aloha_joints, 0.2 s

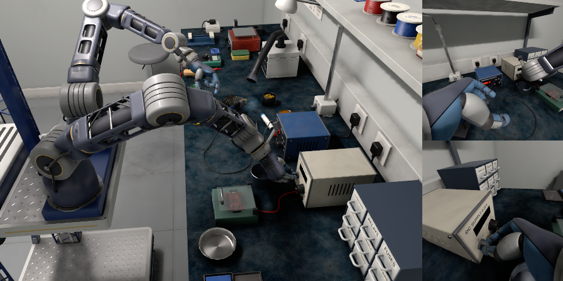R joints 16 56 37 94 71 -56 18, 865 -133 60, 77 15 -62, 0 -97 -24, 0, tips 11 31 105, 14 45 105, 5 37 56, -8 34 50. L joints 89 59 93 126 -41 21 33, 627 150 211, -1 -71 -70, -100 1 0, 27, tips 12 -12 105, 13 -66 105, 5 -36 62, -9 -33 55. Torso joints 539. Camera 570 -877 809, 5 78 -62, 100 -8 -3
[1.547, 1.038, 1.622, 2.199, -0.708, 0.363, 0.569, 0.33, 0.012, -0.012, 0.105, 0.013, -0.066, 0.105, 0.005, -0.036, 0.062, -0.009, -0.033, 0.055, 0.278, 0.970, 0.646, 1.643, 1.241, -0.978, 0.318, 0.00, 0.011, 0.031, 0.105, 0.014, 0.045, 0.105, 0.005, 0.037, 0.056, -0.008, 0.034, 0.050, 0.539]

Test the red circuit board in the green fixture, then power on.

[1.546, 1.037, 1.622, 2.199, -0.708, 0.363, 0.569, 0.33, 0.012, -0.012, 0.105, 0.012, -0.066, 0.105, 0.005, -0.036, 0.062, -0.009, -0.034, 0.055, 0.357, 0.961, 0.697, 1.659, 1.269, -0.852, 0.337, 0.00, 0.017, 0.062, 0.088, 0.020, 0.018, 0.089, 0.005, 0.037, 0.054, -0.008, 0.034, 0.049, 0.539]
